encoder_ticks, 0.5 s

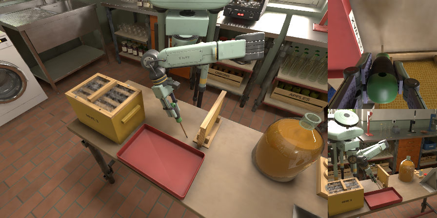R joints -50 114 77 140 78 104 -150, 545 -27 145, 22 41 -88, -87 49 1, 31. Torso joints 601. Base. Camera 1078 -5 686, -70 -9 -71, -12 99 -1
1474,3346,2925,3644,2936,3231,336,31,601,0,0,2048

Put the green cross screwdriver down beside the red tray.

1483,3245,2973,3665,2958,3136,302,15,600,0,0,2048
